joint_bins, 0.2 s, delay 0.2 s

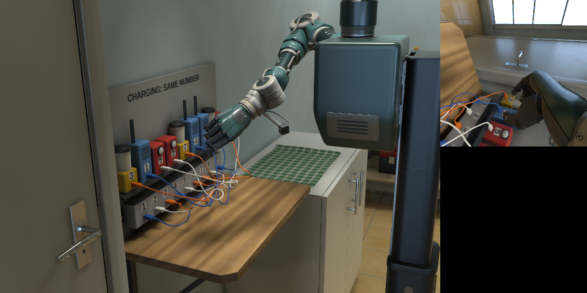R joints 108 51 -131 142 4 -32 26, 423 -9 253, 76 13 -64, -16 99 0, 25, tips 15 19 124, 15 75 125, 6 43 75, -10 40 66, -22 39 59. Torso joints 824. Base. Camera -146 1043 625, 43 -85 -29, -90 -44 -3

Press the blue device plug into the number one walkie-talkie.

done
